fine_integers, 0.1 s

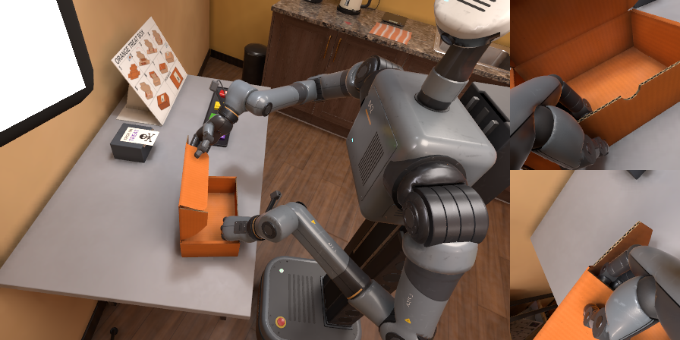R 533 -50 220, 11 97 -20, 61 -23 -76, 1, tips 20 43 118, 25 59 121, 6 63 121, -15 73 121. L 397 55 29, -4 -33 -94, -100 -2 5, 0, tips 17 -38 123, 24 -52 123, 6 -50 123, -13 -48 120. Base. Camera 400 525 804, -4 -69 -73, -99 -7 12
53251,-4999,22019,-17377,-5102,-5689,141,2016,4315,11801,2471,5933,12107,560,6279,12124,-1494,7324,12080,39671,5520,2913,20474,-19940,2887,0,1707,-3812,12316,2393,-5176,12331,560,-5028,12304,-1269,-4827,12020,0,0,0

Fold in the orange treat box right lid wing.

53407,-5158,20999,-17390,-5587,-6210,3701,1516,1515,12401,2571,7333,12507,560,7055,12481,-1437,7101,12077,39493,5553,1714,20478,-19862,2608,26,2241,-7376,10433,2298,-3441,11473,560,-4155,11868,-1247,-4476,11821,-3,-1,-3
